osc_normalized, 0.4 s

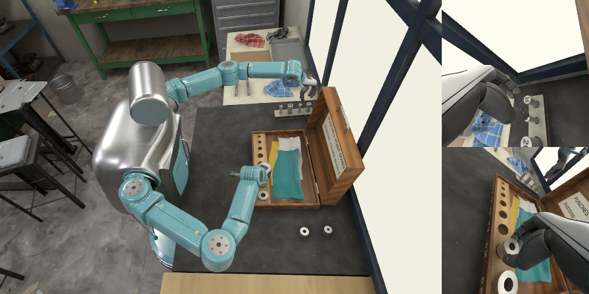R 491 -33 59, 1 0 -100, 50 86 1, 29, tips 15 25 124, 21 71 125, 4 67 125. L 729 397 135, 0 0 -100, -82 -57 0, 36, tips 15 -21 125, 21 -72 126, 4 -72 125. Base. Camera 461 -613 1005, -13 63 -77, 99 5 -12

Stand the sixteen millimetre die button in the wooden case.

[-0.003, 0.001, -0.032, 0.000, 0.000, 0.000, 0.71, 0.007, 0.001, 0.000, 0.000, 0.000, 0.000, 0.000, 0.000, 0.000, 0.000, 0.000, 0.000, 0.000, 0.000, 0.000, 0.26, 0.000, 0.000, 0.000, 0.000, 0.000, 0.000, 0.000, 0.000, 0.000, 0.000, 0.000, 0.000]
